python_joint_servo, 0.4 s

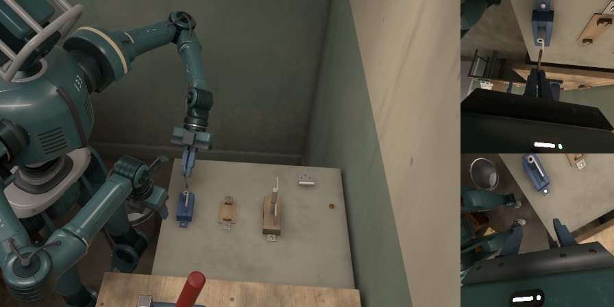R joints 82 27 -89 119 -98 76 -2, 343 0 148, -1 26 -97, 100 6 1, 62. L joints 43 78 -64 130 -81 40 136, 347 162 136, 17 -71 -68, 98 19 4, 5. Torso joints 463. Base. Camera 867 -610 1170, -31 62 -72, 89 46 2
right.servo_j([1.426, 0.479, -1.557, 2.073, -1.704, 1.323, -0.039])
right.gripper.move(0.062)
left.servo_j([0.758, 1.363, -1.120, 2.267, -1.411, 0.700, 2.374])
left.gripper.move(0.005)
torso.move(0.463)
base.move(0.000, 0.000, 0.000)

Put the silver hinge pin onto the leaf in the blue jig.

left.servo_j([0.740, 1.361, -1.135, 2.270, -1.443, 0.671, 2.443])
left.gripper.move(0.000)
